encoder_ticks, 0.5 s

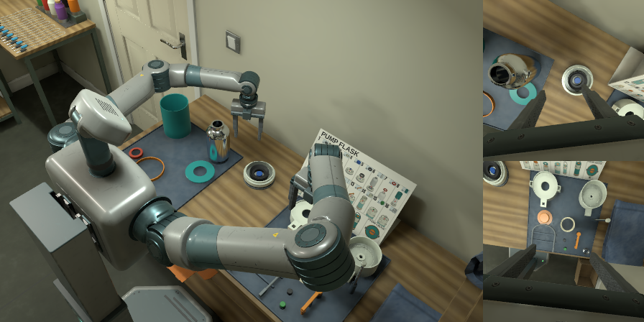R joints -12 124 15 123 119 -72 37, 436 -417 389, 0 0 -100, 0 -100 0, 128. L joints 88 19 -88 78 87 -90 93, 694 70 225, 1 0 -100, 56 -83 1, 85. Torso joints 783. Base. Camera -221 -744 1393, 50 46 -73, 69 -72 1
1911,3464,2216,3450,3403,1224,2467,128,3045,2259,1048,2933,3037,1021,3106,85,783,0,0,2048

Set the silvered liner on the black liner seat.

1912,3463,2216,3448,3404,1221,2464,128,3076,2442,1063,3057,3069,980,3028,70,782,0,0,2048
